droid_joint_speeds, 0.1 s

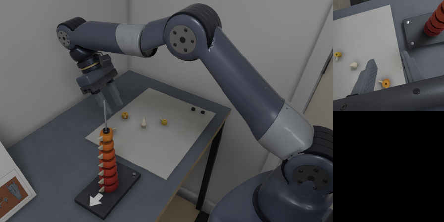R joints -26 62 38 -2 110 -2, 533 226 173, -44 -25 -87, -48 88 -1, 44. Torso joints 466. Base. Camera -69 516 661, 62 -51 -60, -58 -81 8

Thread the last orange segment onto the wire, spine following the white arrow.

[-0.14, 0.33, -0.23, -0.52, -0.07, -0.99, 0.60, 0.000, 0.000, 0.000, 0.00]
